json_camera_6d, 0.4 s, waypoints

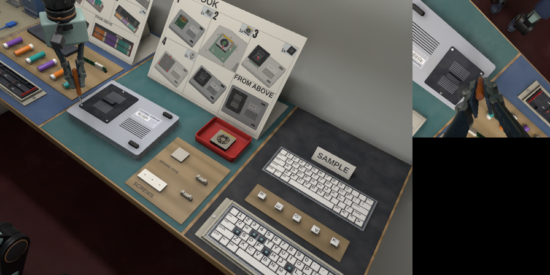R -342 -152 950, -8 68 72, -92 22 -31, 11. Base. Camera 739, 9 -68 -73
{"arm": {"position": [-0.342, -0.152, 0.950], "rotation": [0.372, 0.695, -0.615, -0.925, 0.219, -0.311], "gripper": 0.011}, "base": [0.000, 0.000, 0.000]}

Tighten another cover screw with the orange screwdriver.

{"arm": {"position": [-0.342, -0.151, 0.949], "rotation": [0.969, 0.230, -0.096, -0.232, 0.697, -0.679], "gripper": 0.006}, "base": [0.000, 0.000, 0.000]}
